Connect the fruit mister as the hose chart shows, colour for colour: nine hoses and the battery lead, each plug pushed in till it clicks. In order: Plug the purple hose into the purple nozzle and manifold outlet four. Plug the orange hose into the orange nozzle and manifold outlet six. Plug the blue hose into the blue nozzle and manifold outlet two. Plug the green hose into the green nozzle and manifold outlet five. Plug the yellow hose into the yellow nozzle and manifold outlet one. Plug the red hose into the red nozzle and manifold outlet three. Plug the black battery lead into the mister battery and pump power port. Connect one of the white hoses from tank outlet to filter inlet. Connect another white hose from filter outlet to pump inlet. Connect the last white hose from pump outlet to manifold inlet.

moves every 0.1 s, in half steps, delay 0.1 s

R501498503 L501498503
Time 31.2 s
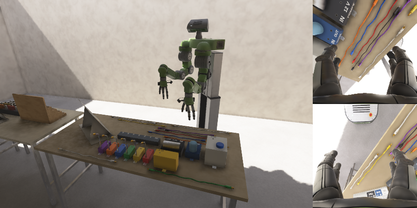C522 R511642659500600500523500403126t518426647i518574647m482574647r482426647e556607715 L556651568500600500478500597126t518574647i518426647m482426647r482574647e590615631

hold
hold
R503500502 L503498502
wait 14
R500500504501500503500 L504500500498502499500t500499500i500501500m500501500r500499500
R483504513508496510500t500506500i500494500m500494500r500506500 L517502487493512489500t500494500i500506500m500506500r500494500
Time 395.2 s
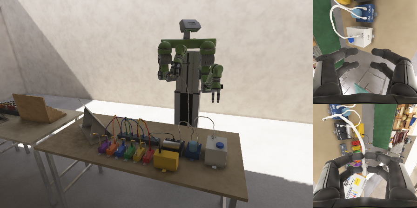C522 R533579579474569433478428434000t518491629i518506630m482511629r482488629e530598664 L602622554489585449528552581027t518521631i518479631m482479631r482521631e609620642

R514512516
R504504509
R500498504
hold
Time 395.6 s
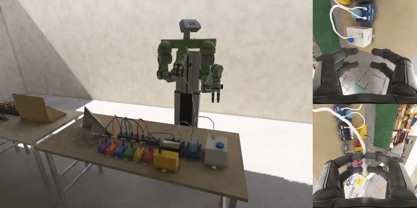C522 R535581582474570433478428434000t518491629i518506630m482511629r482488629e530599665 L602622553489585449528552581027t518521631i518479631m482479631r482521631e609620642

Re516526470
hold
hold
R498498503
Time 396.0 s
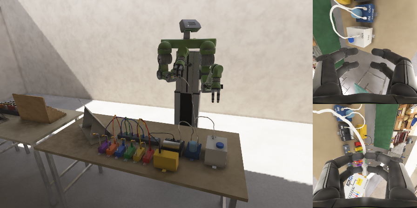C522 R535581582475570433478428434000t518491629i518506630m482511629r482488629e530599665 L602622553489585449528552581027t518521631i518479631m482479631r482521631e609620642

hold
hold
hold
R498518503
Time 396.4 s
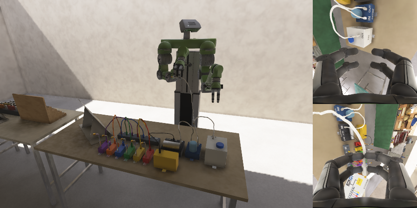C522 R535581582475570433478428434000t518491629i518506630m482511629r482488629e530599665 L602622554489585449528552581027t518521631i518479631m482479631r482521631e609620642

R496538502
R490558505
R482568510502500501500
R466574514507500504500
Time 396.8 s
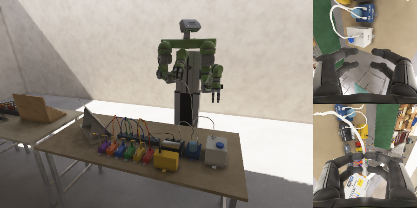C522 R534590582475570433478428434000t518491629i518506630m482511629r482488629e527606670 L602622553489585449528552581027t518521631i518479631m482479631r482521631e609620642

R451574519510500506500
R440568522514500508500
R434562523516500508500
R432560524518502509500
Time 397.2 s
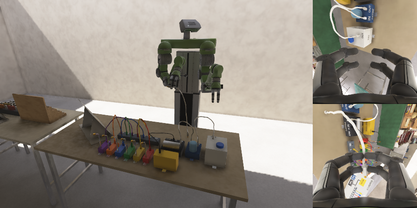C522 R525603585472573438481432429000t518491629i518506630m482511629r482488629e523612675 L602622554489585449528552581027t518521631i518479631m482479631r482521631e609620642

R432560524519502507500
R432560524520502505500
R432558524520502505500
R432558524520502505500
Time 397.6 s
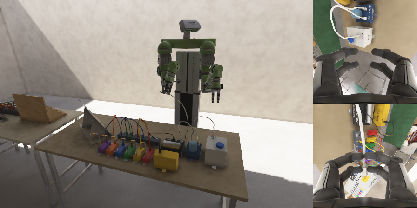C522 R509618590467580450484443420000t518491629i518506630m482511629r482488629e518616682 L602622554489585449528552581027t518521631i518479631m482479631r482521631e609620642

R432560524521502504500
R432560524522502502500
R433562522522502499500
R433562522521504496500
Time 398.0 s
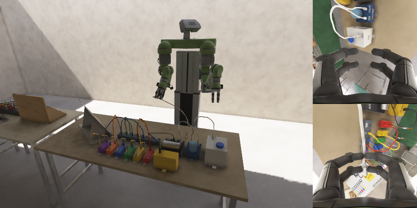C522 R494631595465586463484456412000t518491629i518506630m482511629r482488629e516618684 L602621554489585449528552581027t518521631i518479631m482479631r482521631e609620642

R434560523519504495500
R434562523519502495500
R435562522518502494500
R435564522519502493500
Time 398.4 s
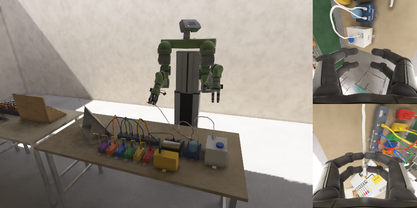C522 R482643599468591475481468407000t518491629i518506630m482511629r482488629e514619683 L602622554489585449528552581027t518521631i518479631m482479631r482521631e609620642

R435564522517504492500
R435566522515504490500
R435564522512502491500
R437564523511502490500
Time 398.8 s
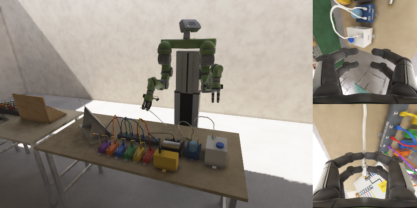C522 R467659603474596489477483404000t518491629i518506630m482511629r482488629e510621679 L602622554489585449528552581027t518521631i518479631m482479631r482521631e609620642

R437566523509504489500
R438566521509504489500
R438566521507504488500
R438568521507504488500
